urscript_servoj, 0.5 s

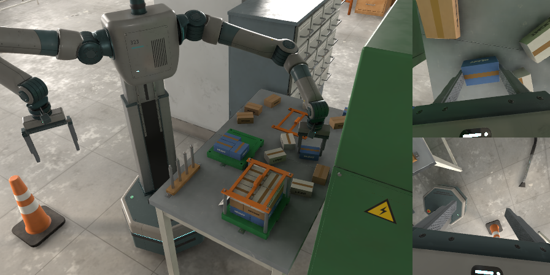R joints -6 111 -6 132 -82 66 -140, 382 -465 283, 0 0 -100, 0 -100 0, 128. L joints 62 57 -81 71 -104 79 -26, 590 558 29, -12 10 -99, -66 -75 0, 84. Torso joints 808. Base. Camera 1507 -358 1070, -73 32 -61, 43 90 -4
servoj([-0.1121, 1.9447, -0.1071, 2.2958, -1.4250, 1.1599, -2.4469]) # right
rq_move(0) # right
servoj([1.0754, 0.9870, -1.4170, 1.2336, -1.8164, 1.3756, -0.4481]) # left
rq_move(87) # left
set_torso([0.808])
set_base([0.000, 0.000, 0.0000])

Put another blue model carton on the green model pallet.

servoj([-0.1100, 1.9445, -0.1090, 2.2964, -1.4253, 1.1599, -2.4469]) # right
servoj([1.1321, 1.1239, -1.3982, 1.6003, -1.8130, 1.5012, -0.2881]) # left
rq_move(113) # left
set_base([0.000, 0.000, -0.0004])
